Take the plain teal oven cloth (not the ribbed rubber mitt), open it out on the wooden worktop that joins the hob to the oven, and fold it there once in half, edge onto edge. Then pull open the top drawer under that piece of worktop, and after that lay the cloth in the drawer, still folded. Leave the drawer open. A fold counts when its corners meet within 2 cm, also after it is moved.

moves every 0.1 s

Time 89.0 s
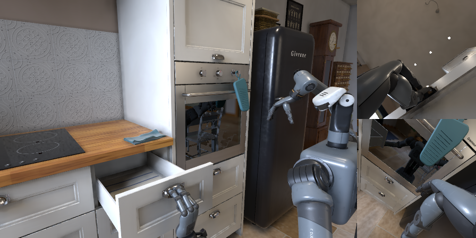C511 R634554519501600501439500579096t517487622i529606623m506607625r482607621e723541534 L498590408454434560460575552002t517470622i523453624m506452622r487452621e588634360

hold
L500497501
Lt504471490i499518491r500504498
R501500500 L500498501t502486496i499508496m500502499r500502499
L500499501t500500499i500499500m500499500r500499500
L500501502t500501500
L500504501t500502500i500498500m500498500r500498500
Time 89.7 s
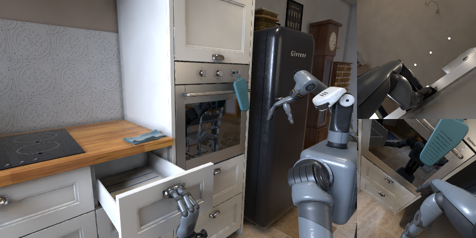C511 R634554519501600501439500579096t517487622i529606623m506607625r482607621e723541534 L498590408454434560460575552004t517471622i524451624m506451622r487451621e589634360

L500510501i500498500m500497500r500497500e501498498
L500515500t500505500i500496500m500496500r500496500
L501517497t500512501i501485499m500487500r499489500
L503518493t500519501i502477498m500481500r498477498
L510515485t500521501i502478497m500477498r498480497
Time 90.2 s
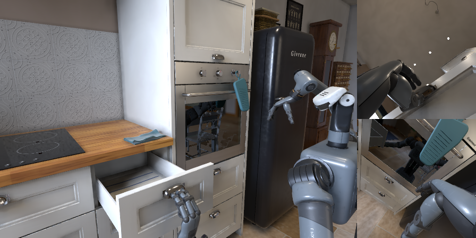C511 R634554519500600501439500579096t517487622i529606623m506607625r482607621e724541534 L499595407454435561461576552027t517479622i525436624m506436623r486437622e590634360

L517507478t500518500i501486499m500486500r499488499
L515501481t500504501i500497501m500496501r500497500
L507500491t500494501i500503502
Lt500490501
Lt500491500
